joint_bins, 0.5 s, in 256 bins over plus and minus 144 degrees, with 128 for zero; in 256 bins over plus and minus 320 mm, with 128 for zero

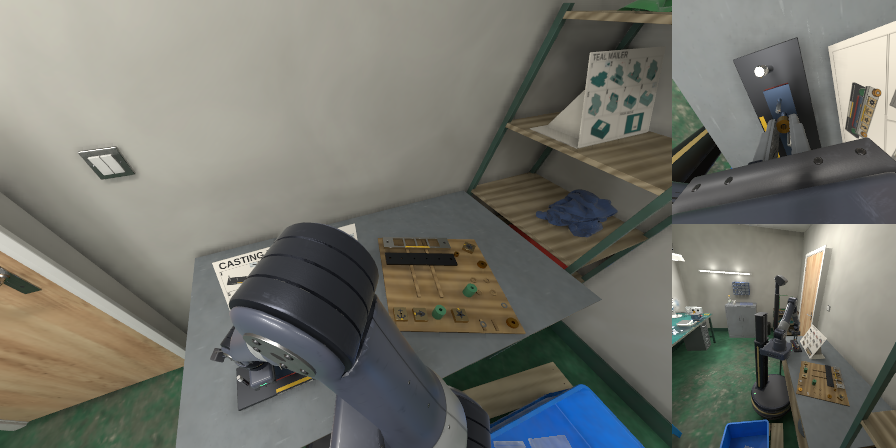R joints -77 39 107 0 34 -41, 141 363 76, 0 0 -100, 88 48 0, 18. Torso joints 537. Base. Head 9 45. Camera 20 168 765, 70 11 -71, 16 -99 0

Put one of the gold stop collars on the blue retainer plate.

128 131 128 128 126 128 0 128 128 128 128 128 128
